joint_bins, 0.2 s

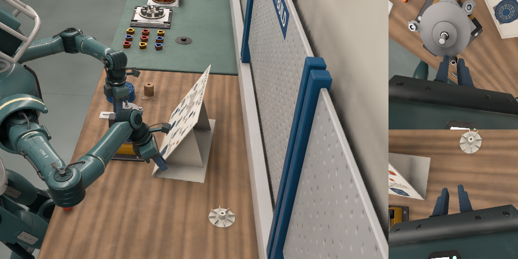R joints 90 88 -83 125 -110 79 56, 427 -403 184, 47 -15 -87, -29 -96 0, 20. L joints 94 4 -83 86 -86 98 82, 417 -62 189, 0 0 -100, -1 -100 0, 18. Torso joints 335. Base. Camera -164 -1517 1211, 44 69 -57, 86 -50 6

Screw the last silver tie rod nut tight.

128 128 128 128 128 128 128 46 129 128 126 128 130 126 209 42 128 128 128 128
